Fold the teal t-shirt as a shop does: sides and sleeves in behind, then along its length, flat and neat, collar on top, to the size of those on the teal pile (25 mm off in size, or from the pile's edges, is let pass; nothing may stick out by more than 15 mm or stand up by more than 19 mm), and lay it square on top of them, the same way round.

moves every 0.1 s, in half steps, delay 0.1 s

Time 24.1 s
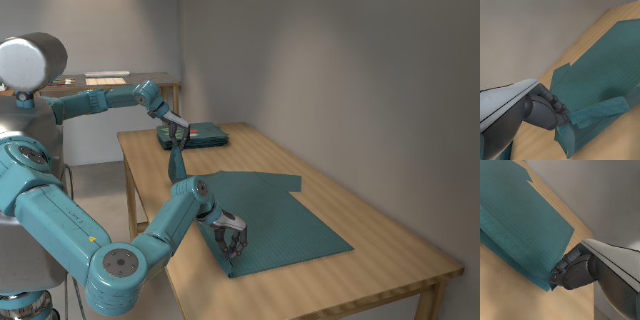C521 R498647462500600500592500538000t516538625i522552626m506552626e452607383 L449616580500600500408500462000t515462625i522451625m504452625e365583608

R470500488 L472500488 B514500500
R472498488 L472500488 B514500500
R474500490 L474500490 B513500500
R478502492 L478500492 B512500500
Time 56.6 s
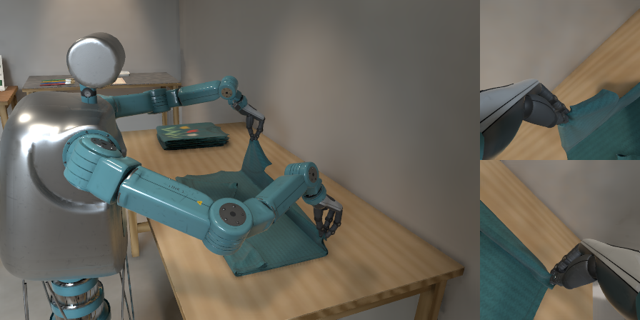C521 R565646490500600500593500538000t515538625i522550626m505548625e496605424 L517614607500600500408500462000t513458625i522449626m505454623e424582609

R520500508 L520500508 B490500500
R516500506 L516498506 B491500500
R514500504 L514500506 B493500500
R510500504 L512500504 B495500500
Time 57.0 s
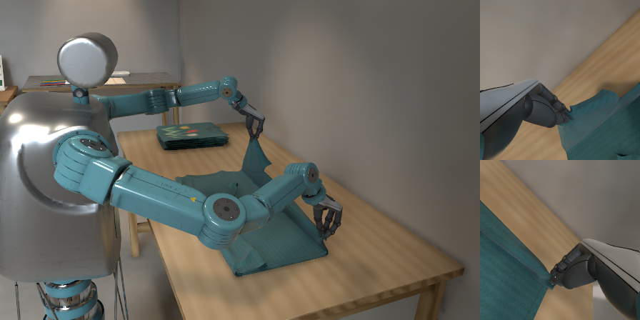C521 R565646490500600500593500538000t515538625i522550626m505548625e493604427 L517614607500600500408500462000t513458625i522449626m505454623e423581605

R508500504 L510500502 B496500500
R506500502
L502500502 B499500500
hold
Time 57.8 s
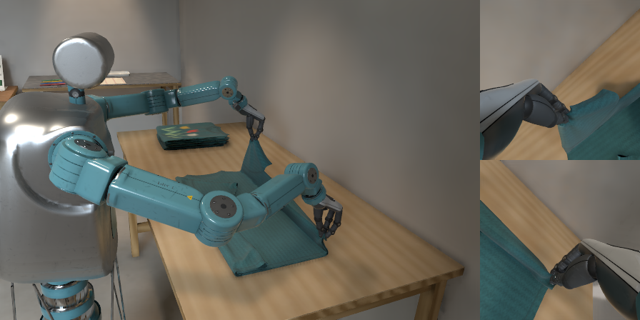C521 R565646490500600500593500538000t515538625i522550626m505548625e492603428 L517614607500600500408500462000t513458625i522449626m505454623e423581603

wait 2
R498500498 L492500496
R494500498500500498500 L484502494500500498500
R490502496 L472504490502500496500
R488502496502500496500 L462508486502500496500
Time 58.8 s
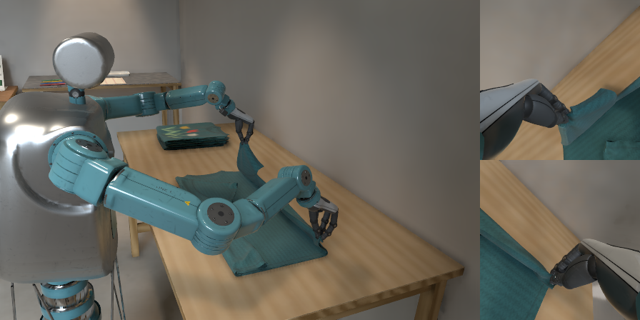C521 R562647489504600501593496538000t515538625i522550626m505548625e490605423 L506618602505600503408506462000t513458625i522449626m505454623e412586610

R482512492502500494500 L450546477502500492500
R482512494502500494500 L452550479502500492500
R482512494502500494500 L454550481502500494500
R484512494504500494500 L456550482502500494500e456514512
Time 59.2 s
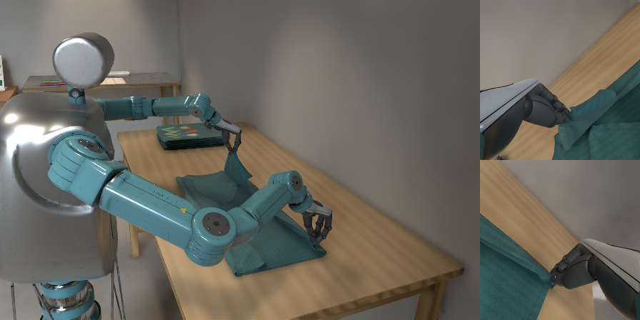C521 R558649487509600503592491537000t515538625i522550626m505548625e488608418 L495627598511599505408512462000t513458625i522449626m505454623e400591615

R486514492 L458548482502500492500
R486516494502498494500 L456550482502500492500
R486516494502500494500 L456552482502500494500
R486516494502500494500 L458554484504500494500
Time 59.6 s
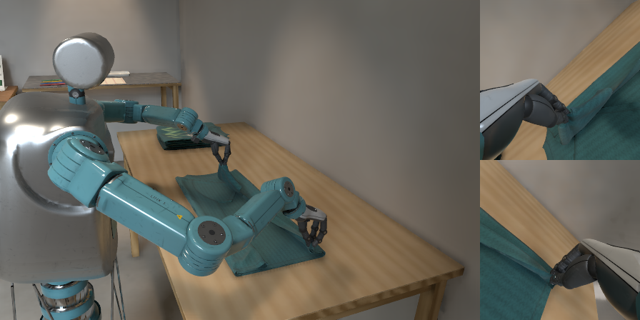C521 R555651486513599505592486537000t515538625i522550626m505548625e486610413 L487637594517598506409518462000t513458625i522449626m505454623e391595617

R488516496502500494500 L464554486504500494500
R490516496502500494500 L470552488502500494500
R492512498 L478546490502500494500
R494510498502500498500 L484538494502500496500
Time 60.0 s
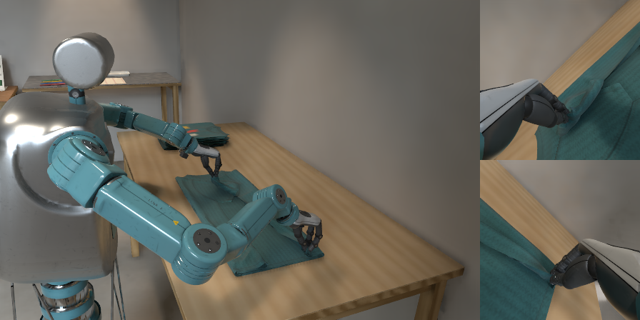C521 R553655485517598507591481537000t515538625i522550626m505548625e483613410 L479648591521597509410523463000t513458625i522449626m505454623e384599617

R496508498 L490528496500500496500
R498506498500500498500 L494520498500500498500
R500504500500500498500
R500502500 L500504500
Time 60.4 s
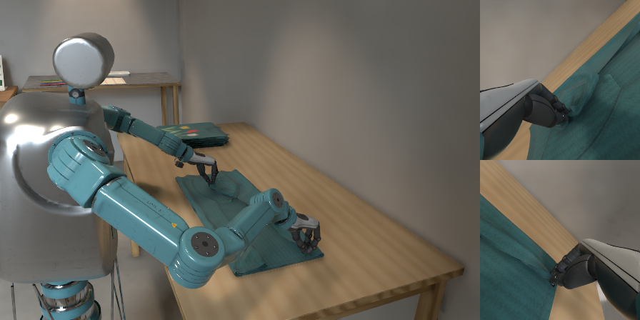C521 R552656485519598508591480537000t515538625i522549625m505549625e482614409 L477654590524597509411526463000t513458625i522449626m505454623e382602616

L500502500
hold
hold
hold
hold
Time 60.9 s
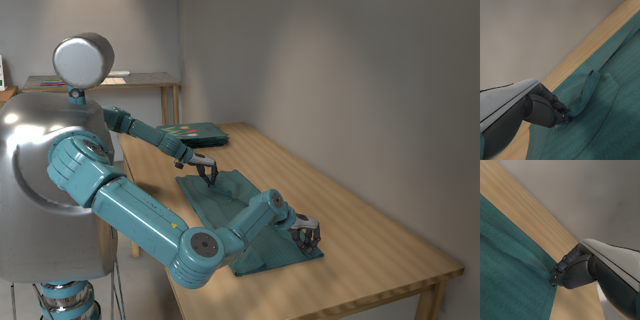C521 R552656485519598508591479537000t515538625i522549625m505549625e482614409 L476655590524597509411526463000t513458625i522449626m505454623e382602616

hold
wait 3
R498500500 Lt506462479
Rt504530486i497484492m499496496 L498500500t505473487i497516492m500501498
R496500498t501503496i499506499m499513500 L496500498t503499497i499495499m499487501
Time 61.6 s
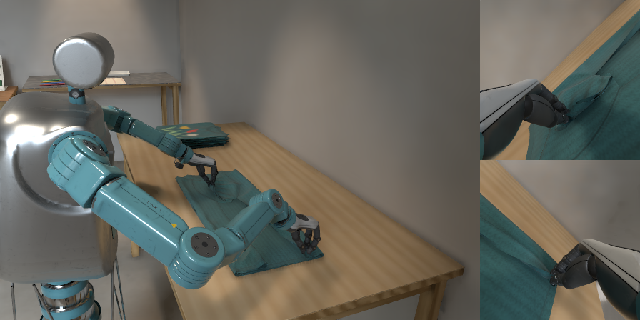C521 R552656485519598508591479537000t515538625i522549625m505549625e482614409 L476655590524597510411525463000t513458625i522449626m505454623e382602616

R494500496t500481499i500523500m499521500 L494498498t502521500i500479500m499470504
R492500496t500477500i499523501m500526501 L492498498t502527501i498476500m500476502
R492498496t501476500i499524499m500518500 L492498496t501528501i498476499m500484500
R492498498t500490500i499510499m500509500 L492500496t500512500i498489499m500493499
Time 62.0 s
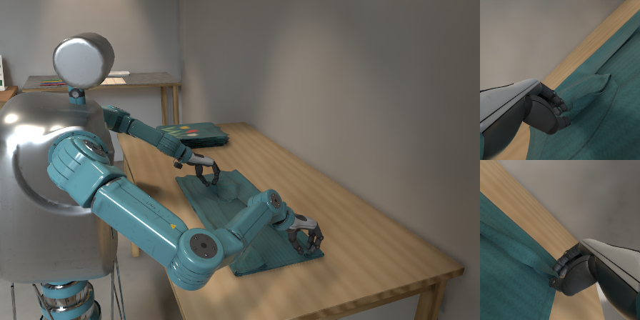C521 R551656484519598508591479537026t515527624i522567626m504567625e482614408 L475655590524597510411526463025t515471624i522433626m504430627e381602616

R492498498t500498500i500503499 L492500496i499498500
R490498498 L490498496t500499500
R490498496 L490498496
R492500496 L492498496
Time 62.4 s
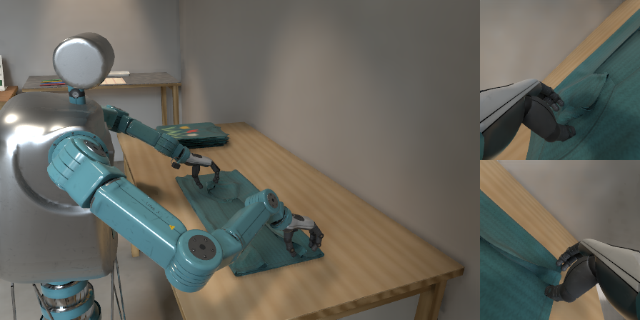C521 R549656484519598508591479537045t515517624i521577625m504576625e481614407 L473655589524597510411526463045t515484624i521423626m504424626e380602616

R494500496 L494500498
R494500498 L494500498
R494498498 L494500498
hold
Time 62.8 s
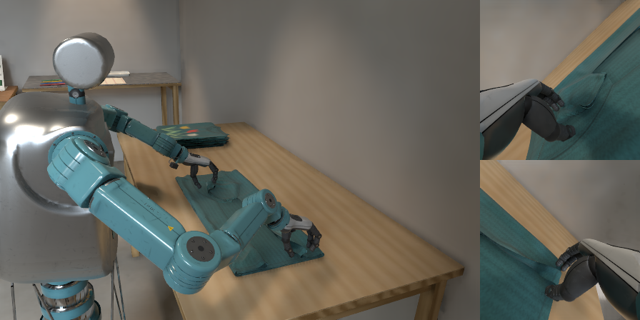C521 R547656483519598508591479537044t515517625i521576625m504576625e481614405 L472654588524597510411526463044t515483624i521424626m504424626e379602616

L498500500
hold
hold
R498500500
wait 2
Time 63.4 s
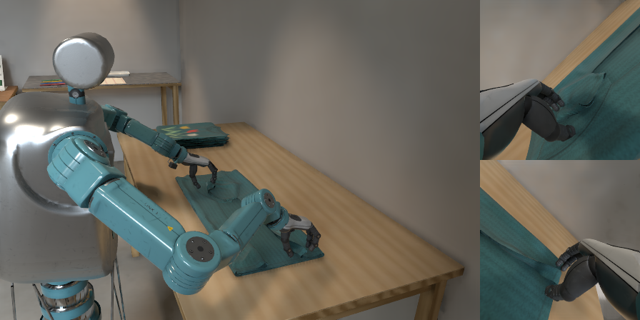C521 R547656483519598508591479537044t515517625i521576625m504576625e481614405 L471654588524597510411525463044t515483624i521424626m504424626e378602616

R504500500498500504500 L504500500498500504500
R508500502496500510500 L510500500496500512500e520490502
R512500504494500518500 L518500500492500520500
R514500504492500522500 L522498500490500526500
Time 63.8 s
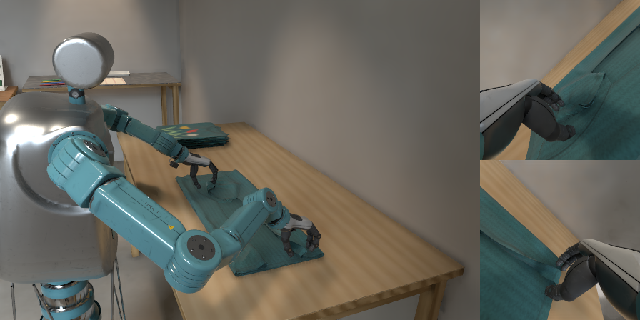C521 R547656482517598507591482537044t515517625i521576625m504576625e481613406 L472654588522597509410523463044t515483624i521424626m504424626e380601617

R514502504490500524500 L524498500488500528500
R514500504490500522500 L524498500488500526500
R512500504492500518500 L518498500492500522500
R508500502494500514500 L512498500494500516500
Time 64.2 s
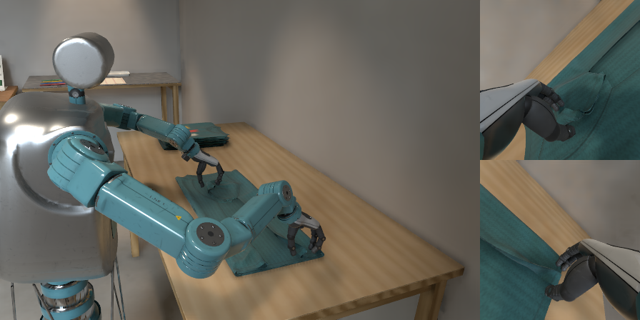C521 R549656483502600501593498538044t515517625i521576625m504576625e486610413 L476654588504600501408504462044t515483624i521424626m504424626e389599616

R502500500 L504500498496500508500
R498498498 L496500496
R492500496 L488500494
R488500494 L484500494
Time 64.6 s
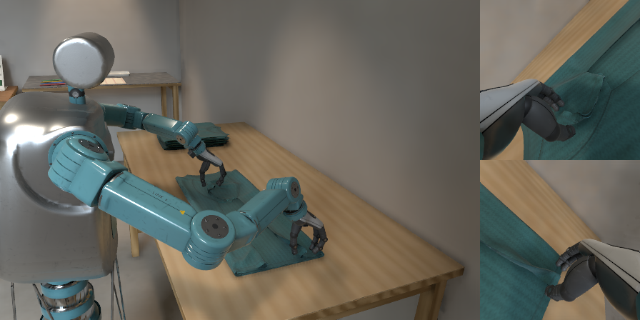C521 R550656483493600497592507538044t515517625i521576625m504576625e487608416 L477654587494600497408493462044t515483624i521424626m504424626e393599615

R486500494 L480502492
R484500494 L476502492
R482502494 L476502490
R482502494 L476502490
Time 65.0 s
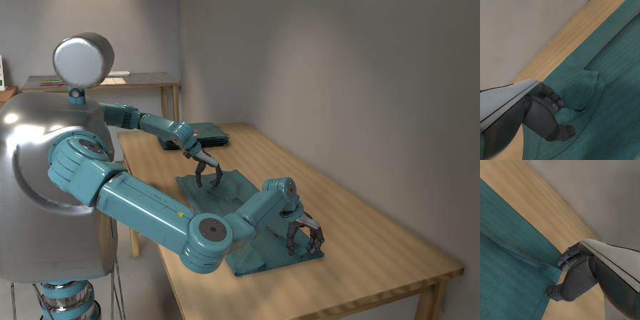C521 R547656482494600497592507538044t515517625i521576625m504576625e487609413 L473654586494600497408494462044t515483624i521424626m504424626e390599616

R484502492 L476502490
R484500492 L476502490
R482500494 L476502490
R482500494 L474502490
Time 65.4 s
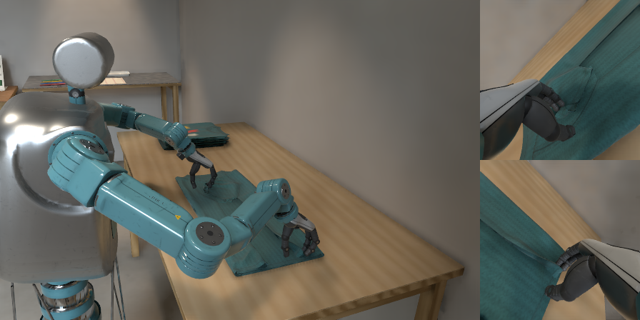C521 R544656481494600497592507538044t515517625i521576625m504576625e485609410 L468655584494600497408494462044t515483624i521424626m504424626e387599616

R482502492 L474502490
R484502492 L476500490
R486500494 L480500492
R488500496 L482502494
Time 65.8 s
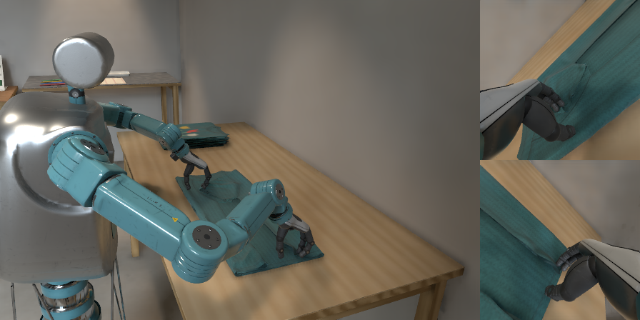C521 R540657479494600497592507538044t515517625i521576625m504576625e484609407 L463655581494600497408494462044t515483624i521424626m504424626e383599617

R490500496 L486502494
L490502496
R496502498 L496502498
R498506498 L498504500
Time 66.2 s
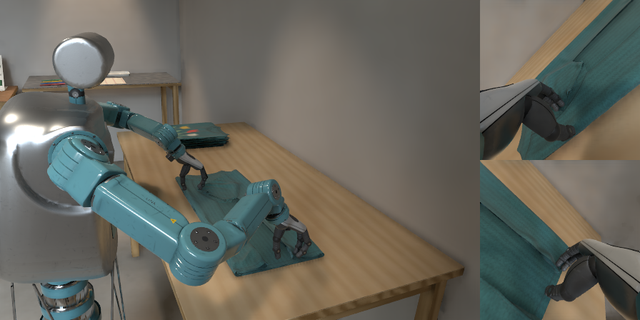C521 R538656478494600497592507538044t515517625i521576625m504576625e483609406 L460655580494600497408493462044t515483624i521424626m504424626e382598617

R498508500 L500504500
R500506500 L500504500
hold
hold
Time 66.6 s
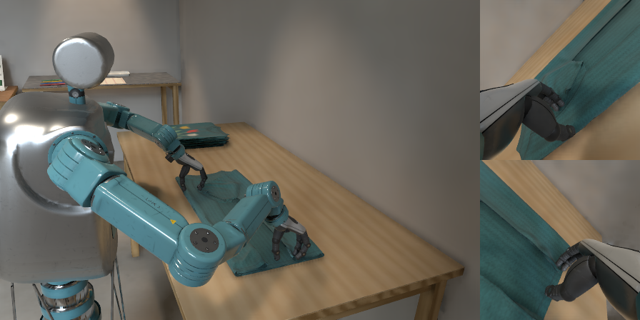C521 R537658478494600497592507538044t515517625i521576625m504576625e483610406 L459656580494600497408493462044t515483624i521424626m504424626e381599617

hold
R494500498
R490500496 L500496500e504492502
R488500494 L498490500
R488500494 L500486500
